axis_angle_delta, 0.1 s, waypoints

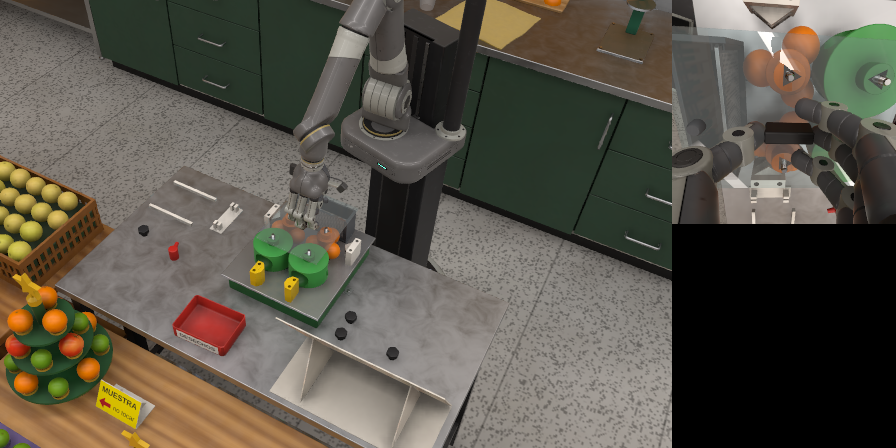R 413 46 194, 5 1 -100, 96 26 5, 44, tips 0 -30 176, 30 19 176, 0 37 179, -30 20 176. Base. Camera 1385 1008 1572, -52 -46 -72, -69 72 4

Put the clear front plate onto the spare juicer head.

position: 0.0 0.0 0.0; rotation: 0.12 0.98 0.15 0.4; gripper: 3.0; thumb: 0.0 0.5 -0.1; index: 0.0 0.0 0.0; middle: 0.0 -0.7 -0.2; ring: 0.0 0.0 0.0
base: 0.0 0.0 0.0
